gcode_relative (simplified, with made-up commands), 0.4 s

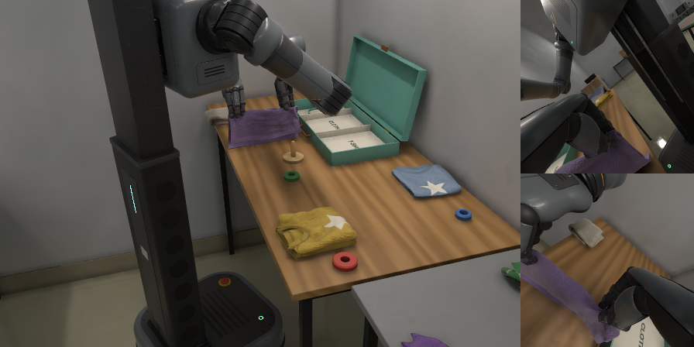R 434 86 120, -9 -23 -97, 37 90 -25, 1, tips 15 35 124, 24 51 125, 6 53 125, -13 48 121. L 265 148 120, -14 -36 -92, 34 86 -39, 1, tips 16 -35 124, 24 -52 125, 6 -53 125, -13 -48 121. Base. Camera -523 -1154 725, 49 72 -48, 81 -58 -5

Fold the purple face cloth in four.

T1 G91 G1 X9.8 Y24.9 Z-8.5 A0.0 B0.0 C0.0 S0.0
T2 G91 G1 X9.9 Y25.1 Z-9.1 A0.0 B0.0 C0.0 S0.0
